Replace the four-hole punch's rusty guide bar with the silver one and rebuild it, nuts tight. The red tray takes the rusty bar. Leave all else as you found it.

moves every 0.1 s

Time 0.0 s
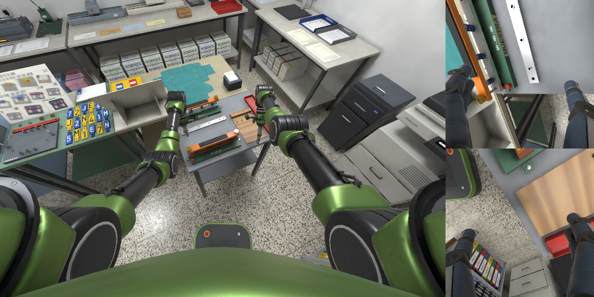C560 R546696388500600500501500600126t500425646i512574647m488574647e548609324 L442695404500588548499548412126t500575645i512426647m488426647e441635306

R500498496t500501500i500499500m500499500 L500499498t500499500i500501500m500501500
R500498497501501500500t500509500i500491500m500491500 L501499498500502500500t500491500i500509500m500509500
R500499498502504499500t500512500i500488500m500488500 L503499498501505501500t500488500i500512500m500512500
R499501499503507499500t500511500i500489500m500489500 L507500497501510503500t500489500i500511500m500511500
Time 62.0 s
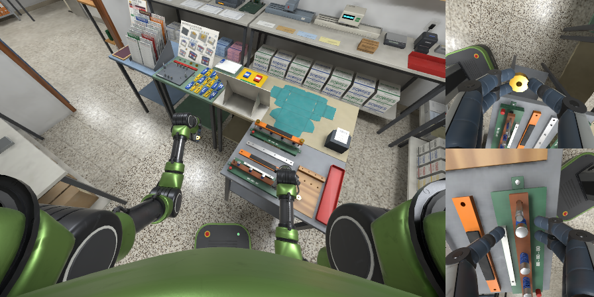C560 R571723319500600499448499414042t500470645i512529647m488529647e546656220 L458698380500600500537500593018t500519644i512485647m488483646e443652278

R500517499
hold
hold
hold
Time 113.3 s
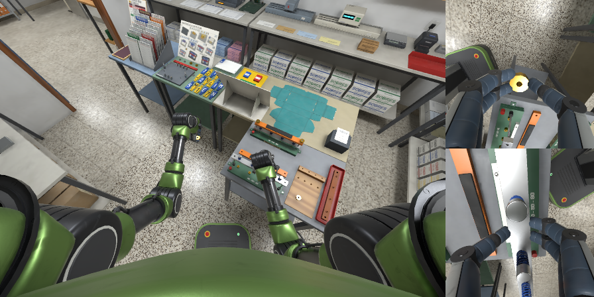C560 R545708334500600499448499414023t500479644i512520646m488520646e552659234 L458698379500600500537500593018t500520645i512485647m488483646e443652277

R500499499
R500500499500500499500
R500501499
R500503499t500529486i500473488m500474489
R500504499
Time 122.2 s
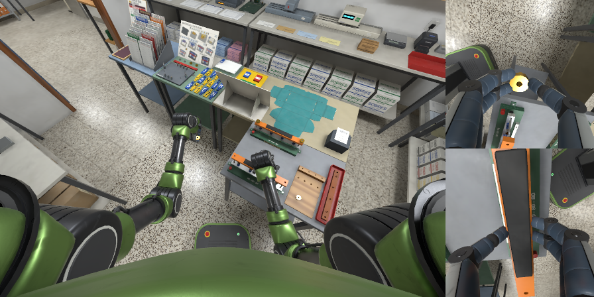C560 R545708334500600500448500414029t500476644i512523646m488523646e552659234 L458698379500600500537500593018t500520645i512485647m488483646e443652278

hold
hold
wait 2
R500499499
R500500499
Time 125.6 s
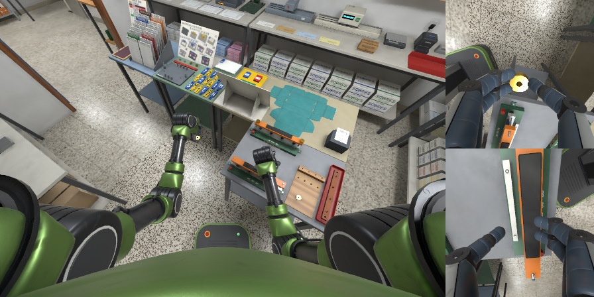C560 R548708341500600500449500414042t500470645i512529647m488529647e551659239 L458698380500600500537500593018t500520645i512485647m488483646e443652278

R521500554500496500500
R523504559500496500500t500499501
R524505561500496500500
R524505561501496500500
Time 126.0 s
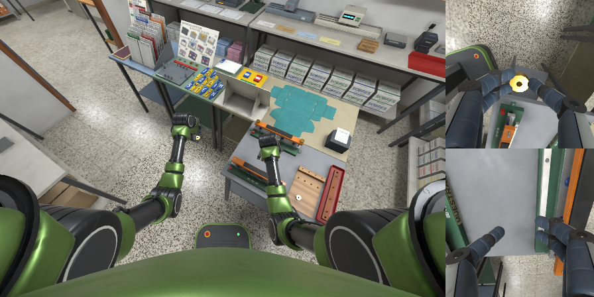C560 R555709360500600499453499412043t500469646i512530647m488530647e550658256 L458698379500600500537500593018t500520645i512485647m488483646e443652277

R523504559501496500500
R522504555501496500500
R518503545501497500500
R513502533
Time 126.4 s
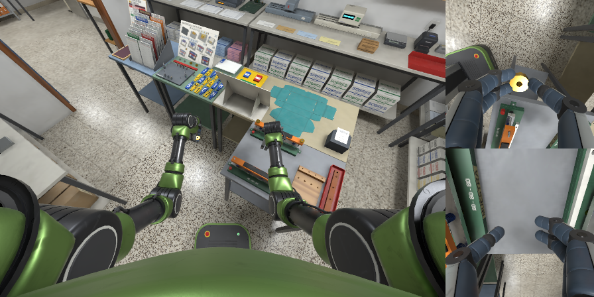C560 R562711377500600499457499410043t500469646i512530647m488530647e551653274 L458698379500600500537500593018t500520645i512485647m488483646e443653277

R507501519501499500500
hold
R501499502
hold
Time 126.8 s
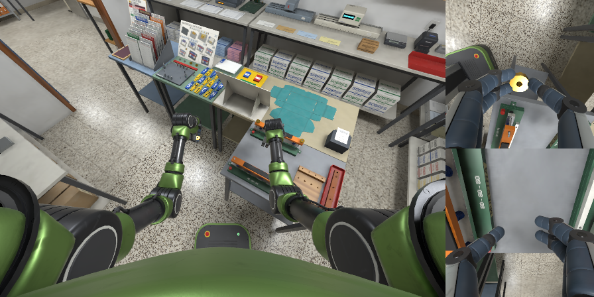C560 R563711381500600499457499410043t500469646i512530647m488530647e552651279 L458698379500600500537500593018t500520645i512485647m488483646e443653277

hold
hold
B499501497
B495504487
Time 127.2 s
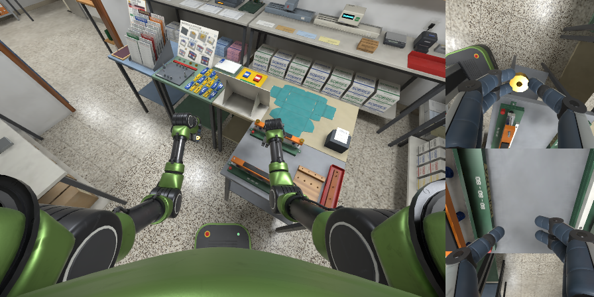C560 R563711381500600499457499410043t500469646i512530647m488530647e552651279 L458698379500600500537500593018t500520645i512485647m488483646e443653277

B489509473
B484514458
B480518446
B476521437
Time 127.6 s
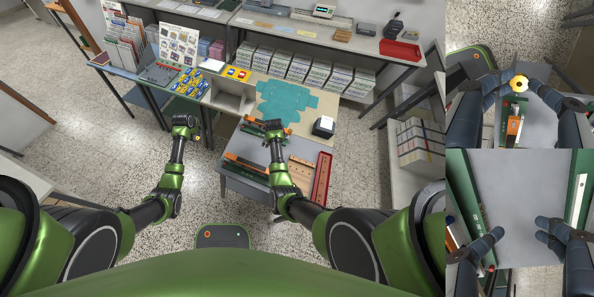C560 R563711380500600499457499410043t500469646i512530647m488530647e551652280 L458698378500600500537500593018t500520645i512485647m488483646e443653276

B474523430
B473525425
B473525424
B473524426
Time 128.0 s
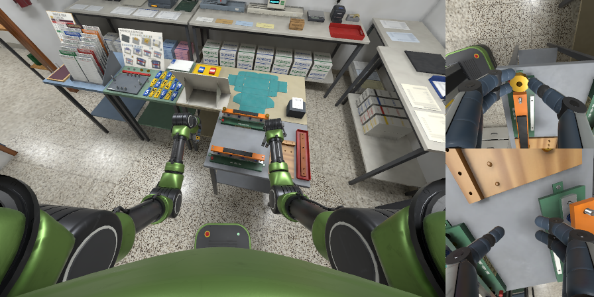C560 R563711381500600499457499410043t500469646i512530647m488530647e551651282 L458698379500600500537500593018t500520645i512485647m488483646e443653277

B475522431
B478520440
B482516451
B486512463
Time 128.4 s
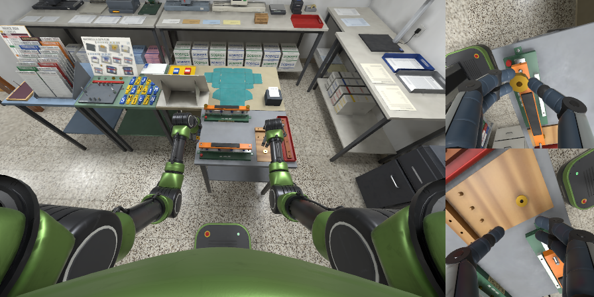C560 R563711382500600500457500410043t500469646i512530647m488530647e552651282 L458698380500600500537500593018t500520645i512485647m488483646e443653278

B492507477
hold
hold
hold
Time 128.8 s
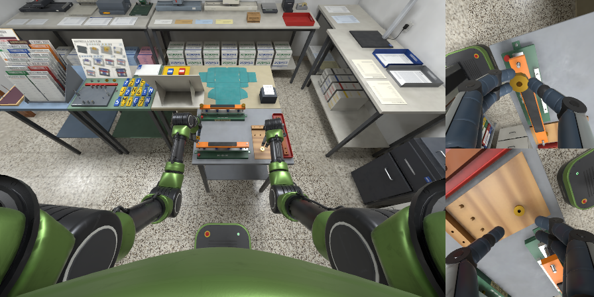C560 R563711382500600499457499410043t500469646i512530647m488530647e552651279 L458698380500600500537500593018t500520645i512485647m488483646e443652277

hold
hold
hold
hold
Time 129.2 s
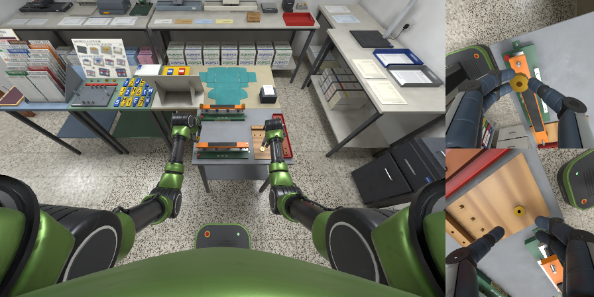C560 R563711381500600500457499410043t500469646i512530647m488530647e552652279 L458698379500600500537500593018t500520645i512485647m488483646e443653277

hold
hold
hold
hold
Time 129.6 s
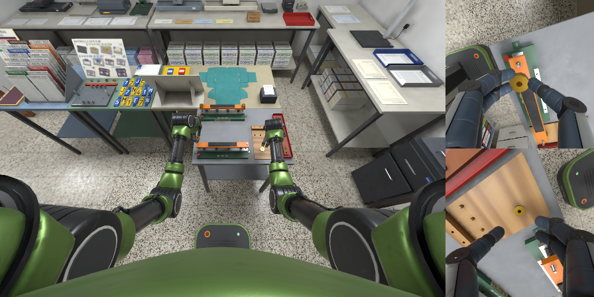C560 R563711381500600499457499410043t500469646i512530647m488530647e552651279 L458698379500600500537500593018t500520645i512485647m488483646e443652277

hold
R499507499t500503500i500498500m500498500
R499518500t500504499i500497499
R499535501t500512497i500491498m500491498
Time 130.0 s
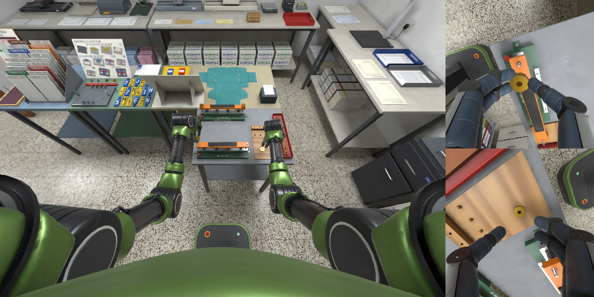C560 R563715382500600499457499410039t500472645i512528646m488528647e552651279 L458698379500600500537500593018t500520645i512485647m488483646e443653277

R499548502t500504499i500497499m500497499
R498553501t500499500i500500501m500499500
R498550501
R499539499501499500500t500496501i500502501m500502501
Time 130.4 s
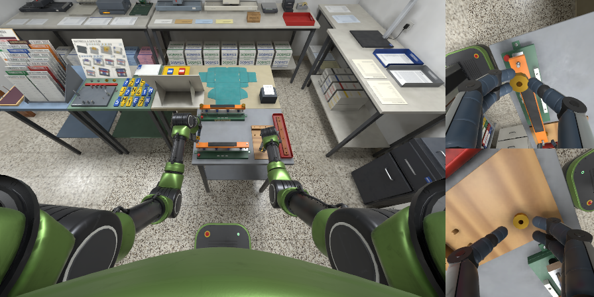C560 R563731382500600499457499410035t500474645i512526647m488526646e552649283 L458698379500600500537500593018t500520645i512485647m488483646e443653277

R499528498
R500516498
hold
hold
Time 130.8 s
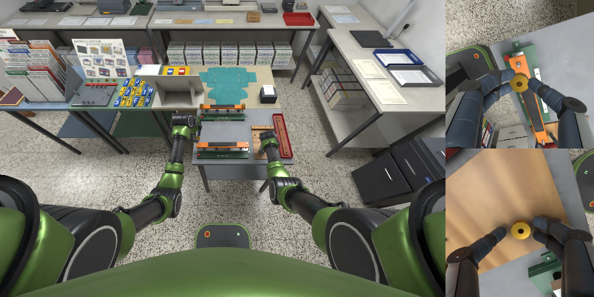C560 R563737382500600500458500409037t500472645i512527647m488526647e552648286 L458698379500600500537500593018t500520645i512485647m488483646e443653277

hold
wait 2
Rt500504500i500495500m500496500
Rt500505500m500495500
Ri500494500m500495500
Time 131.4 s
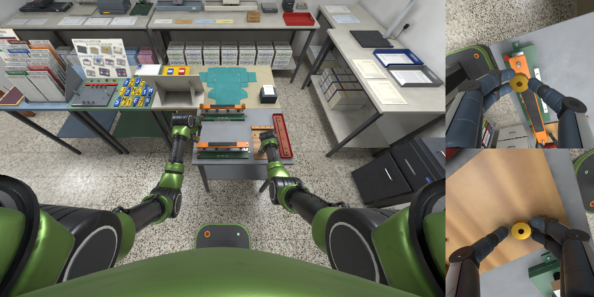C560 R563737382500600500458500409030t500476645i512523647m488523647e552648286 L458698379500600500537500593018t500520645i512485647m488483646e443653277

Rt500505500i500494500m500495500
Rt500505500i500494500m500495500
Rt500505500i500494500m500495500
Rt500505500i500494500m500495500
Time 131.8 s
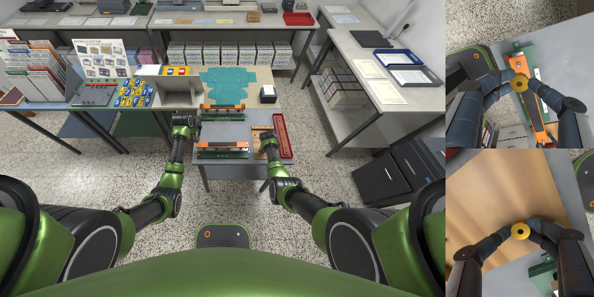C560 R563737382500600500458500409021t500480646i512518647m488518647e552648286 L458698379500600500537500593018t500520645i512485647m488483646e443653277

Rt500499500i500499499m500495500
Rt500502500i500497499m500499500
Rt500508497i500493497m500495498
Rt500515494i500489496m500492496
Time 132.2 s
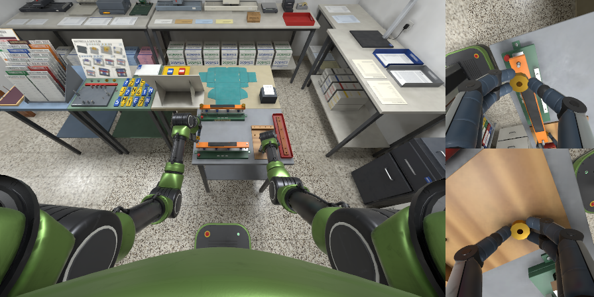C560 R563737382500600500458500409020t500480646i512518647m488516647e552648286 L458698379500600500537500593018t500520645i512485647m488483646e443653277

Rt500513495m500492497
R500497499
R500491499
R499482499
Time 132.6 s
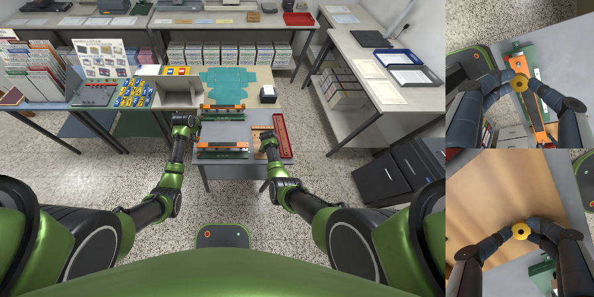C560 R563736382500600500458500409018t500482645i512517647m488516646e552648286 L458698379500600500537500593018t500520645i512485647m488483646e443653277

R497468499
R493456498500498500500
R482450497499495500500
R471449496499492500500i500489496m500491497
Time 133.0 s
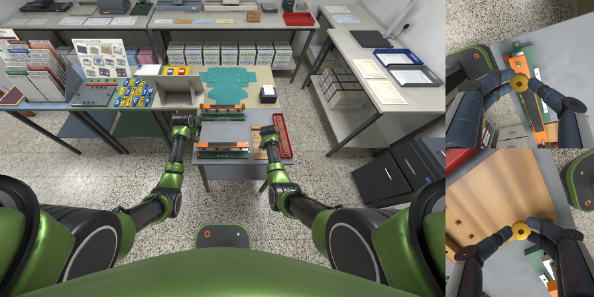C560 R560723382500600500461500408018t500482645i512517647m488516646e551650281 L458698379500600500537500593018t500520645i512485647m488483646e443653277

R457456494498489500500t500513495i500487496m500490496
R448464494498486501500t500514494i500486495m500488495 L499500499
R445471493497485501500t500515494 L498507499
R447475494498485501500 L498515499500501500500
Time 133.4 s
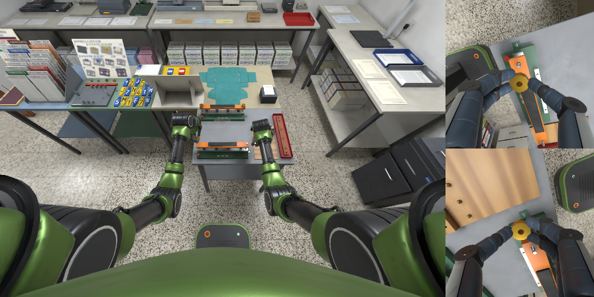C560 R544711380500600497475497403017t500482645i512517647m488516646e548652278 L458699379500600500537500593018t500520645i512485647m488483646e443653277

R457480495498488501500 L497522498500502500500
R468485496499491501500t500512496i500488496m500490497 L497523498
R481491497t500510497i500490497m500492498 L498517498
hold
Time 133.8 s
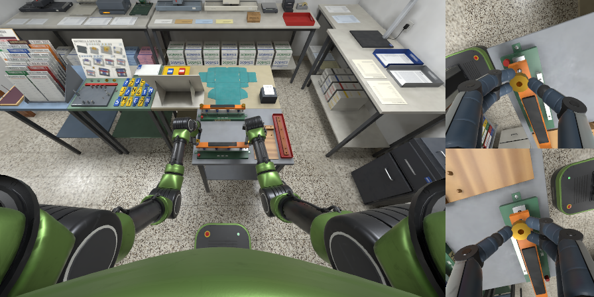C560 R534707379500600496484496401017t500482645i512517647m488516646e545652278 L457706379500600499539501592018t500520645i512485647m488483646e443653276

Rm500492497
hold
hold
hold
